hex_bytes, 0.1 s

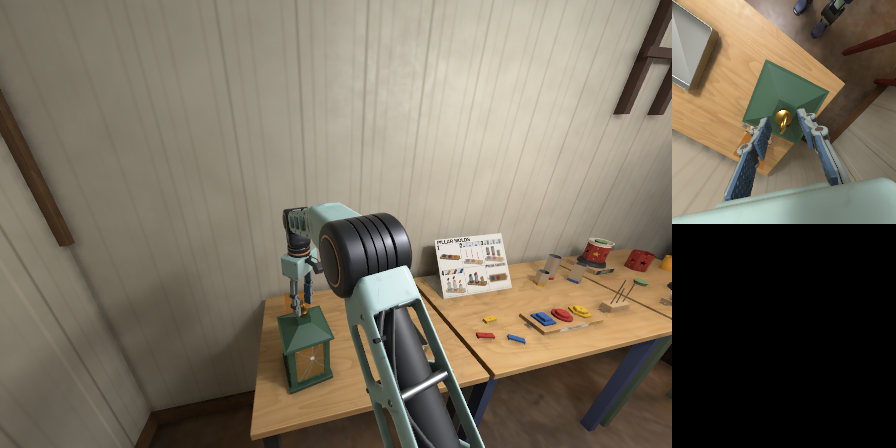R -105 494 560, -1 100 0, -46 0 -89, 48. Base. Camera 785, 0 37 93, 100 0 0

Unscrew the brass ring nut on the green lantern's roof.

8008008007FE7FE7F6F13800800800
